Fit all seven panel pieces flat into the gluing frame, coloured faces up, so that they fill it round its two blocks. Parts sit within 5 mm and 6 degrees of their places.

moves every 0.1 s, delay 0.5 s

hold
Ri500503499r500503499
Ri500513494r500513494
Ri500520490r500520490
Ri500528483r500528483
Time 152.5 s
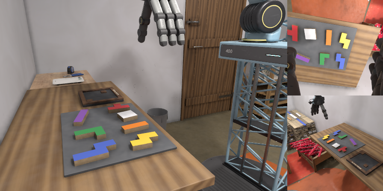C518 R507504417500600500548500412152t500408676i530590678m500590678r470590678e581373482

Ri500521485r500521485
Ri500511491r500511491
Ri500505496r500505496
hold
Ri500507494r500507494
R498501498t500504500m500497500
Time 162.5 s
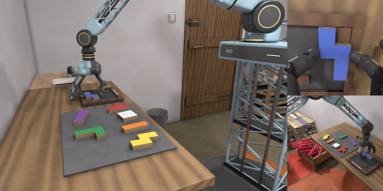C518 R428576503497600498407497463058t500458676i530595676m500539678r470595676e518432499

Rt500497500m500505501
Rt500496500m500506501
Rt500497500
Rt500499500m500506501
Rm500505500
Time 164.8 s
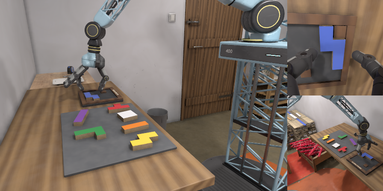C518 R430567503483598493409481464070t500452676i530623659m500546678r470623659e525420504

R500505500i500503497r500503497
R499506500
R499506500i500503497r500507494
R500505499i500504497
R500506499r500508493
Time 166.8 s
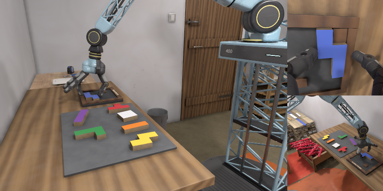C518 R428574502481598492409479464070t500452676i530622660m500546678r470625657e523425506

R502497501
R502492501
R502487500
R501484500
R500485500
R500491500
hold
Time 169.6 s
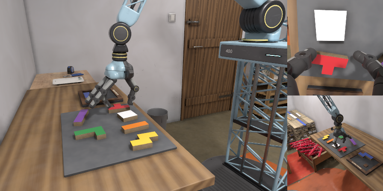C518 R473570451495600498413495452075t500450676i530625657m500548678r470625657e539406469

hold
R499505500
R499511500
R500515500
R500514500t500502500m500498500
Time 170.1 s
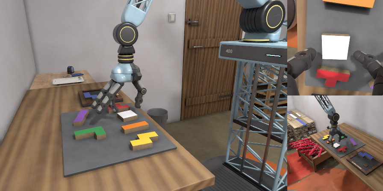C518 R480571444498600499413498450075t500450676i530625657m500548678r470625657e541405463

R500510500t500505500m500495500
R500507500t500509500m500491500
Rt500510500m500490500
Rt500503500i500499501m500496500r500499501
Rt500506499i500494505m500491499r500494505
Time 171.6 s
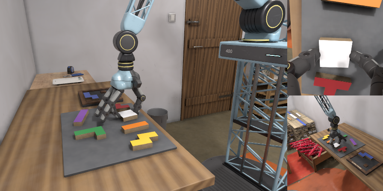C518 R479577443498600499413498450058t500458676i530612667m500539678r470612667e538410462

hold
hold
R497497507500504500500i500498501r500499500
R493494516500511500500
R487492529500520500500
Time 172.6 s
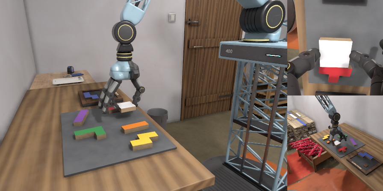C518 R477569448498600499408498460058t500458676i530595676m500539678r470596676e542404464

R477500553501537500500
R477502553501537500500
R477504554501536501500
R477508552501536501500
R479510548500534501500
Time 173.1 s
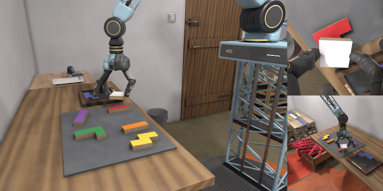C518 R466565475498600500403498523058t500458676i530595676m500539678r470594676e539405471

R481511543500529501500
R487509531501521501500
R492506519501513500500
R497503507
R499501503501501501500
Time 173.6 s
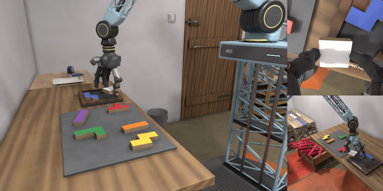C518 R454567503499600501439498579058t500458676i530595676m500539678r470594676e531413475

hold
hold
hold
hold
R501500499
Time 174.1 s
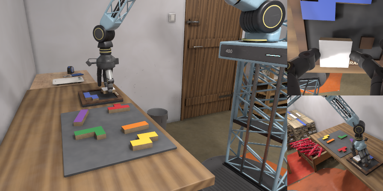C518 R449571515499600502463498593058t500458676i530595676m500539678r470594676e525421479

R501501497499499500500
R501502497
R501503499
R500505500
R500506500
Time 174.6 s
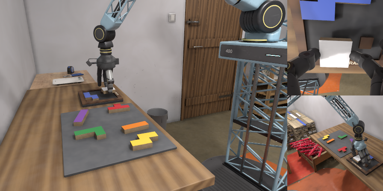C518 R449571515498600503463497593058t500458676i530595676m500539678r470594676e525421478

R500505500
R500504500
R500504500
R500505500
R501506500
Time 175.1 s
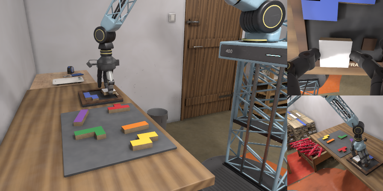C518 R449573514499600502462498593058t500458676i530595676m500539678r470594676e525422479

R502505501
R502504501
hold
hold
hold
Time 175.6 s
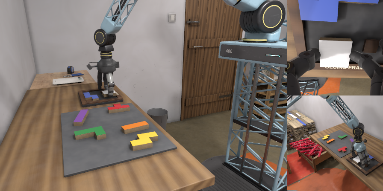C518 R449576514499600502462498593058t500458676i530595676m500539678r470594676e524423479

Rt500508499m500488498
Rt500502500m500497500
Rt500499500m500501500
hold
Rt500499500
Rt500499500m500501500
Rt500496500i500502499m500504500r500502499
Rt500495500m500505500
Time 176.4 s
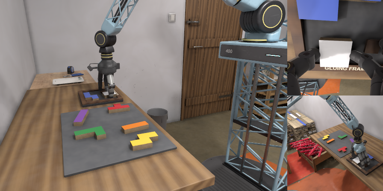C518 R450577514498600502462498593060t500457676i530595676m500540678r470594676e523424480

Rt500497500i500507497m500503500r500507497
Ri500516491r500517491
Ri500519489r500520488
Ri500516489r500519487
Ri500513490
Ri500509493r500508494
Ri500506495r500505496
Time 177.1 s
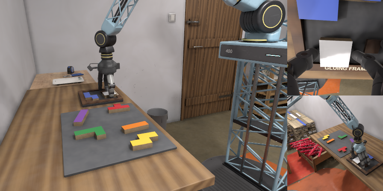C518 R450577514498600502462498593069t500453676i530600674m500545678r470599674e523424480

R500498500i500503497
R500494500
R500489500r500501499
R500482500i500503497
R500478497500499500500t500503500i500505496m500497500
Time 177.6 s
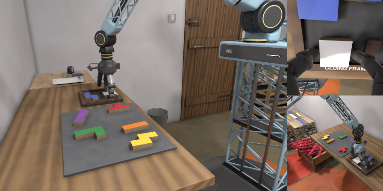C518 R450577514498600502462498593069t500453676i530623659m500545678r470622659e523424480

R498477491500496500500t500506500m500494500
R496482482500492500500t500509500m500491500
R492489469500485500500t500510500m500490500
R490495458500479500500t500504499i500501499m500495499r500499501
R488498449501475500500t500501500i500502498m500499500r500501500
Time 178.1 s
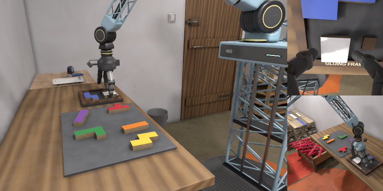C518 R450571514498600502462498593069t500453676i530619662m500545678r470624657e525421479

R488499446501474500500t500503500m500498500
R488501445500473500500t500503500i500502498m500496500r500499501
R488501446500473500500t500501500m500499500r500499500
R488501446500473500500t500501500m500499500
R488502445500474500500t500501500i500504496r500501499
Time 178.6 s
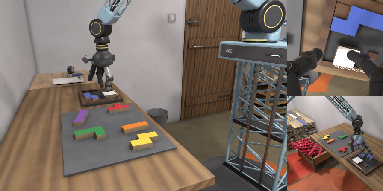C518 R446565499498600501440498580049t500462676i530622659m500535678r470624657e529417475

R487506447500474500500
R488510448500474500500
R489512451499476501500
R490511458499480501500i500503497
R493509472499486501500
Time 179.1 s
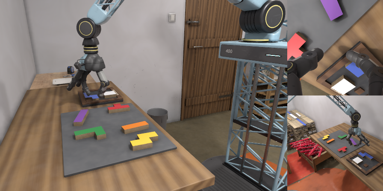C518 R439565470497600501409497541046t500464676i530621660m500533678r470624657e529420466

R496507484499492500500
R499503494
R500500499i500503497
hold
hold
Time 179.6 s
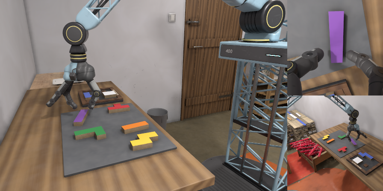C518 R433570445497600500400497499045t500465676i530621660m500533678r470625656e526428458

R500504500500500501500i500503497
R501509500
R501513500i500503497
R500514500t500502500i500506495m500498500
R500510500t500505500m500495500
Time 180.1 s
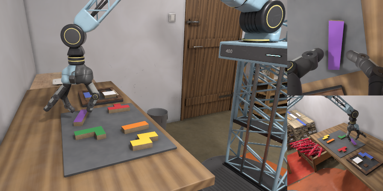C518 R433571442497600499400497495045t500465676i530620661m500533678r470625656e525431457

R500506500t500508500m500492500
Rt500510500m500490500
Rt500503499i500500499m500495499r500499501
Rt500506498i500497503m500490497r500495505
Rt500509497i500493506m500485495r500493506
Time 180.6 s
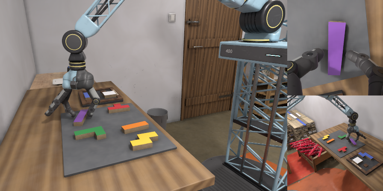C518 R433577442496600500400496495043t500466676i530620661m500532678r470625656e524433457

Rt500510497i500492506m500486495r500493506
R500499500t500511497i500491507m500486495r500492506
R500496500i500492506r500492506
R500492500i500492505r500492506
R500487500i500496502r500492505
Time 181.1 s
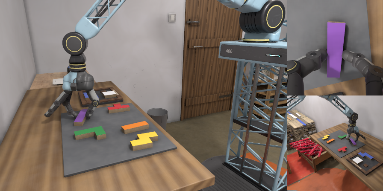C518 R433578442496600499400496495027t500473675i530621661m500523677r470623659e523434457

R500484500i500497502r500492505
R500485500i500494503r500493504
R501490500r500493504
R500495500i500496502r500494503
Ri500496502r500495502
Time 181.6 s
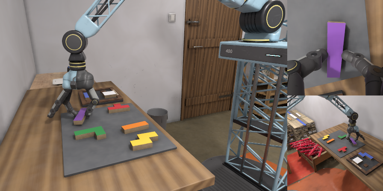C518 R433576442496600499400496495026t500474675i530608670m500523677r470611668e524433457

Ri500496502r500496502
Rr500496502
R500499502
R500497508500503500500i500497501
R499495517500507500500
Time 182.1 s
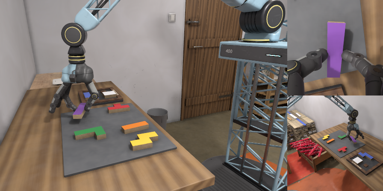C518 R433570442496600499400496495026t500474675i530602673m500523677r470600674e525430457

R497492532500512500500
R496491545500517500500
R495490555500521500500
R494491559500523500500
R494494560501523499500
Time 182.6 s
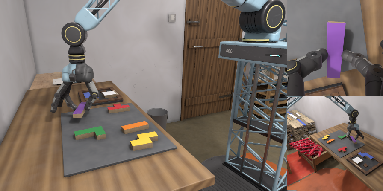C518 R433570444496600500400496498026t500474675i530596676m500523677r470595676e526429458

R494497560501523499500e494503516
R494499559500523500500e494505516
R494499559501523500500e493506519
R495500560501523500500e492508521
R494502560501523500500
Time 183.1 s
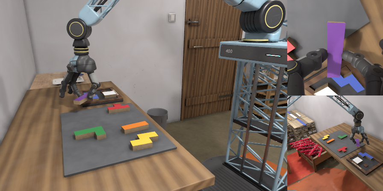C518 R430565471496600501405496532026t500474675i530595676m500523677r470595676e525426466

R495506560500522500500
R494508559500522500500
R495510555501521501500
R495511548501519501500
R497509533500513500500
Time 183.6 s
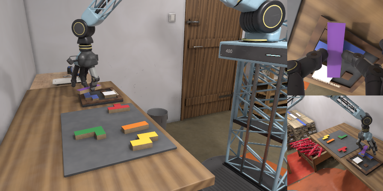C518 R427565503498600503428496569026t500474675i530595676m500523677r470595676e521428477

R498506521500508500500
R499503509
hold
hold
hold
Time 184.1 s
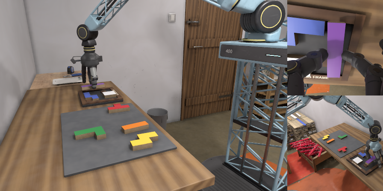C518 R425570531499600504459496591026t500474675i530595676m500523677r470595676e516437489

hold
R500501499
R500502499499500500500
R500504499
R500505500
R501505500
R501505500
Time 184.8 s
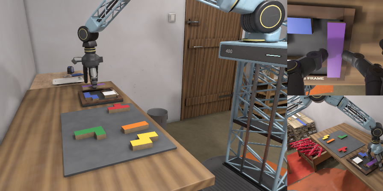C518 R424571535499600504463496593026t500474675i530595676m500523677r470595676e514440492

R500505501
R500505500
R500504500
R499503500
hold
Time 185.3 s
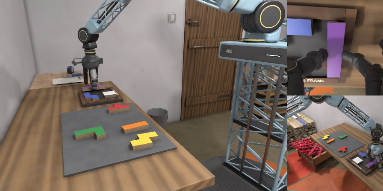C518 R424573534499600503463497593026t500474675i530595676m500523677r470595676e514441493

hold
hold
hold
R499500500
hold
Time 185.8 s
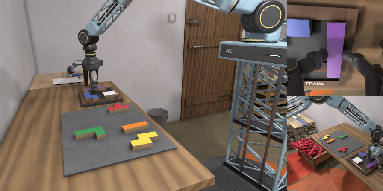C518 R424576535499600503463497593026t500474675i530595676m500523677r470595676e513443493

hold
Rt500505499m500493498
Rt500501500m500499500
Rt500499500m500501500
hold
Rt500499500m500501500
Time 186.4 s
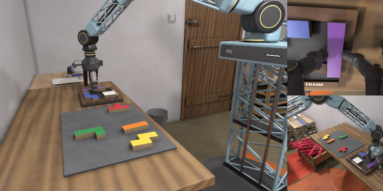C518 R424576535499600503463497593026t500474675i530595676m500523677r470595676e513444493

Rt500499500
Rt500497500m500502500
hold
Rt500499500i500507497m500502500r500507497
Ri500513493m500502500r500513493
Ri500515492r500515491
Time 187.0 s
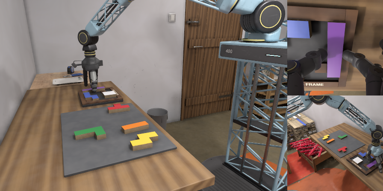C518 R424576535499600503463497593030t500472676i530595676m500525678r470595676e513443493

Ri500510494r500510494
hold
hold
R501495500
R501489500
R500482500t500499500i500506496m500501500r500506496
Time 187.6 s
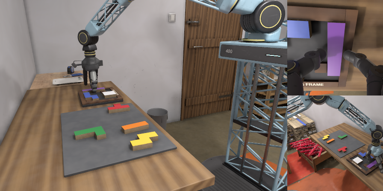C518 R424576535499600503463497593035t500470676i530607670m500527678r470606671e513443493

R500479499t500498500i500510493m500502500r500509493
R502479493t500495500i500510492m500505500r500509492
R505480483t500492500i500507494m500508500r500507494
R509487468t500489500m500511500r500505496
R511493456t500488500i500503497m500511500r500503497
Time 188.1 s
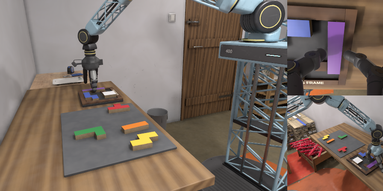C518 R424574535499600503463497593035t500470676i530611667m500528678r470612667e514442493

R514498447500499500500t500488500m500512500r500501499
R515499443t500490500m500509500r500500499
R516500442500499499500r500505496
R515500442500499499500r500505496
R515500442
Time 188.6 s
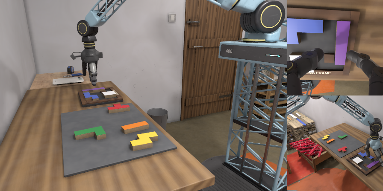C518 R426564528499600503463497593050t500463676i530623659m500536678r470623658e517433488

R515499442500499500500r500502498e514492464
R516499442
R516500442
R515500444500499500500
R515500443
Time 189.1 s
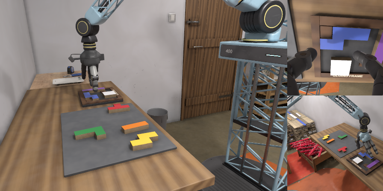C518 R434564498499600503461497592074t500450676i530624657m500548678r470623659e524426470

R515500442
R515500442499499499500
R515500443
R515502443500499500500
R516506442
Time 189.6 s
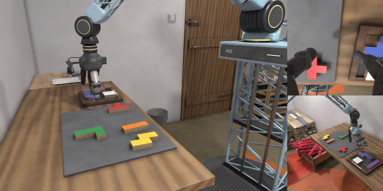C518 R442563467498600503460497592075t500450676i530624657m500548678r470625657e532422452

R516510443500499500500
R514513448
R512514454499499500500
R509512466
R505508480
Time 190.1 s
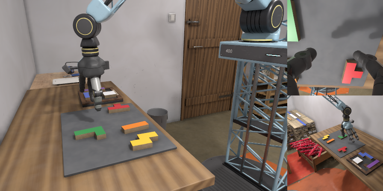C518 R450564436499600503459497591075t500450676i530624657m500548678r470625657e540422437

R502504492
hold
hold
hold
R501505499
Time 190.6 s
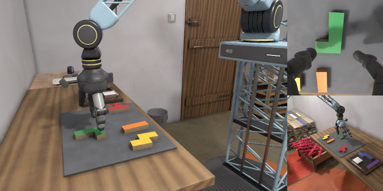C518 R457570410499600503458497591075t500450676i530624657m500548678r470625657e546428424

R501510499
R501514499
R501513500t500502500m500498500
R501511500t500505500m500495500
R500507500t500509500m500491500
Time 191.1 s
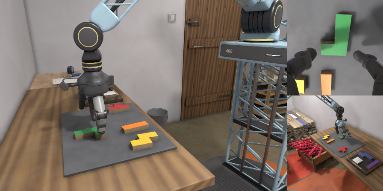C518 R457571408499600502458498591075t500450676i530624657m500548678r470625657e546428423

Rt500511500m500490500
R500500501t500506499i500498502m500491499r500498502
Rt500514497i500495505m500478495r500494505
Rt500522494i500493506m500466489r500493506
Rt500524494i500492506m500464488r500493506
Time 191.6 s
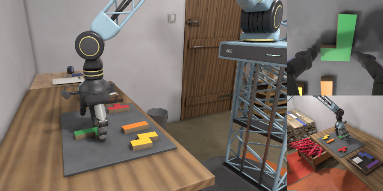C518 R458578407499600502458498591070t500452676i530624657m500545678r470625657e544432422

R500499500t500525493i500492506m500463488r500492506
R500496500t500524494i500492506m500464489r500492506
R500492500i500492505m500465489r500492506
R500487500t500523495i500492505m500466490r500492505
R500484500i500492505
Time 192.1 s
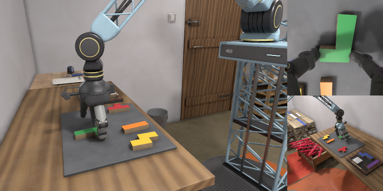C518 R458578407499600502458498591057t500459675i530619662m500538677r470619662e544432422

R500486500t500522495i500492505m500467490r500497502
R500490500i500492504r500495502
R500494500
hold
Rt500521495i500496501m500468491r500495502
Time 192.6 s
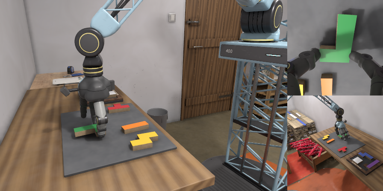C518 R458574407499600502458498591056t500459675i530607670m500539677r470607671e545431422

Rr500494503
R500500501500499500500
R499498505500494500500
R498495512500488500500
R496492524500479500500
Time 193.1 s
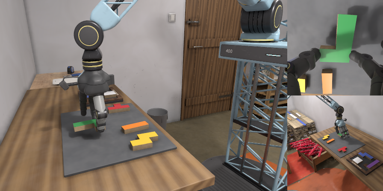C518 R458570407499600502458498591057t500459675i530597675m500539678r470600673e546428423

R495490534500470500500
R494490540500464499500
R494491543500461499500
R493494543499460499500
R493496543499460499500
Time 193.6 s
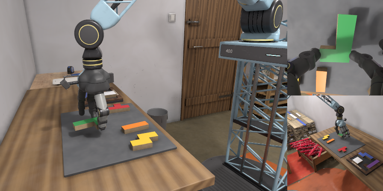C518 R457569411499600502446497584057t500459675i530594676m500539678r470595676e546426425

R492499544500460499500e487492540
R493500543500460500500
R494500543500460500500
R493499544500460500500
R492500544500460500500
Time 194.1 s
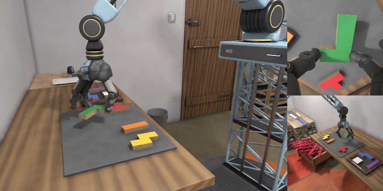C518 R454565433498600501405498531057t500459675i530594676m500539678r470595676e539417445

R493500543500460500500
R493499543500460499500
R493499543500460500500
R493501543499460500500
R493502543499460500500
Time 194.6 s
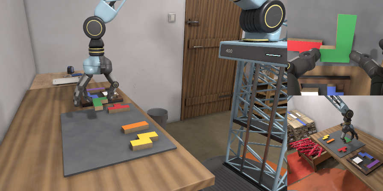C518 R450565456498600500409498458057t500459675i530594676m500539678r470595676e532414468

R493505544500460500500
R493508543500460500500
R493510539500463500500
R494512535499468501500
R496510525500477501500
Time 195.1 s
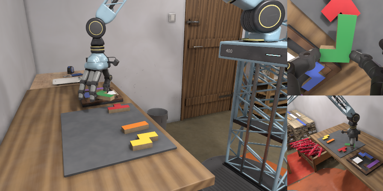C518 R446565479499600498463498407057t500459675i530594676m500539678r470595676e528415493

R498506515500486500500
R499502505500493500500
hold
hold
hold
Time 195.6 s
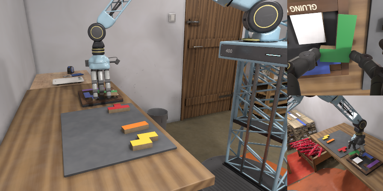C518 R443570500499600497528498404057t500459675i530594676m500539678r470595676e526421516

hold
hold
R499500500500500499500
R498502500500499498500
R498503500500499497500
